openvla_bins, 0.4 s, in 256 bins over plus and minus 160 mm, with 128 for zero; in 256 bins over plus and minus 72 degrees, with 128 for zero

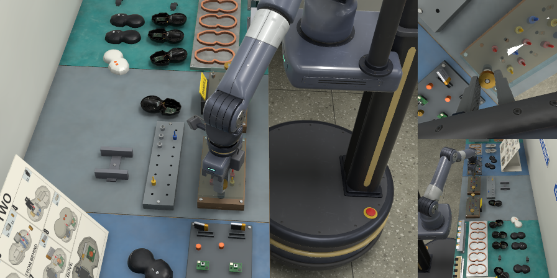R 29 98 1296, -1 68 74, 43 -66 61, 25. Base. Camera 1902, 0 -67 -74

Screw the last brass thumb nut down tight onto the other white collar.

128 128 128 127 191 196 0 128 128 128
